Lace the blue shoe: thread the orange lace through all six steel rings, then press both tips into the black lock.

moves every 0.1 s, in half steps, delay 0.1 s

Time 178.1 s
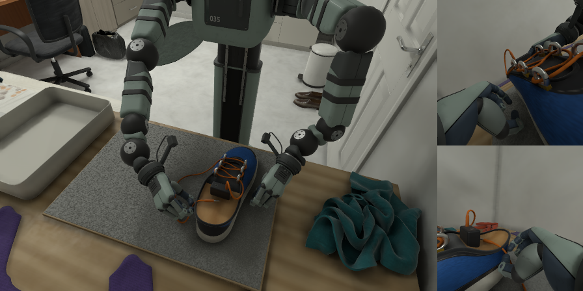C545 R490630327580557481503464407002t515529590i516549592m505537562r492534556e447584425 L525637338448583479531542585007t515475591i515446592m505464562r492466555e573548385

Rt500502500i501495499
Rt500503500i501496499
Rt500504500
Rt500504500i500496499
Rt499505500i500495499
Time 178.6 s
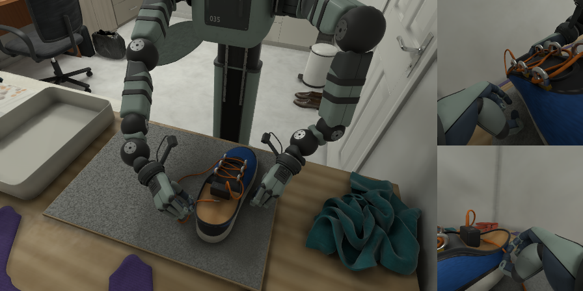C545 R490630327580557481503464407000t515532591i516544592m505537562r492534556e447584425 L525637338448583479531542585007t515475591i515446592m505464562r492466555e573548385

Rt500505499
Rt500502498i501498498
Rt500505496i501495496m500500498r500500498
Rt500506496i501494496m500500497
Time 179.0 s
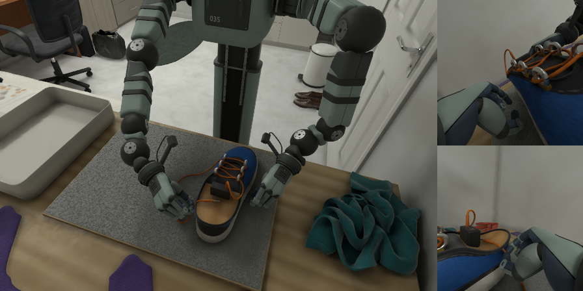C545 R490630327580557481503464407000t515532592i516544593m505537562r492534556e447584425 L525637338448583479531542585007t515475591i515446592m505464562r492466555e573548385

Rr500500497
Rm500500497
Rm500500497r500500498
Rr500500498
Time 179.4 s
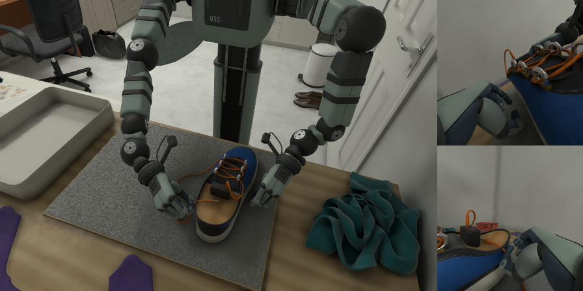C545 R490630327580557481503464407000t515532591i516543592m505537559r492534553e447584425 L525637338448583479531542585007t515475591i515446592m505464562r492466555e573548385

Rm500500497r500500498
Rr500500498
Rm500500498r500500498
Rm500500498
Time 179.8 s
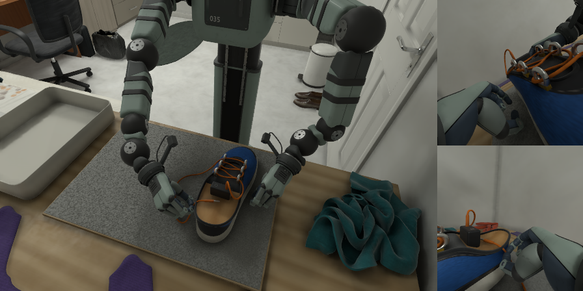C545 R490630327580557481503464407000t515532591i516543592m505537556r492534550e447584425 L525637338448583479531542585007t515475591i515446592m505464562r492466555e573548385

Rr500501498
hold
hold
hold
R496484507492496506500 L497498503
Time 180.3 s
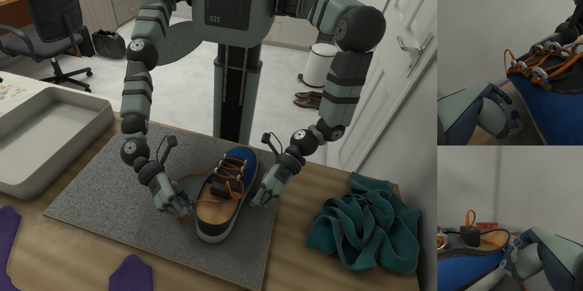C545 R490630327580557481503464407000t515532591i516543592m505537554r492535548e447584425 L525637338448583479531542585007t515475591i515446592m505464562r492466555e573548385

R494470509484492514500 L493498504
R494456507476488523500 L488498505
R500448506466482528500 L484498506
R511442507460478535500 L484498506
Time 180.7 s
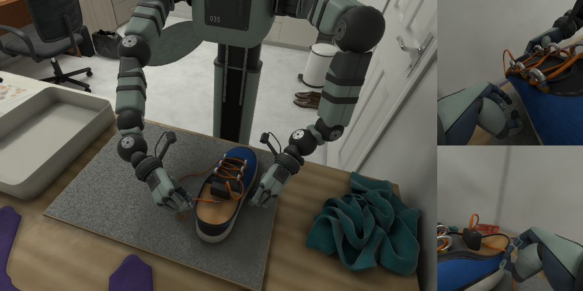C545 R490625328575562479512455411000t515532591i516543592m505537554r492535548e441581425 L524638338448583479531542585007t515475591i515446592m505464562r492466555e573548385

R518438509455476540500 L486498505
R518436509452476541500e478460496 L486498505
R516440510452474543500 L484498504
R513444512450474543500 L480498505
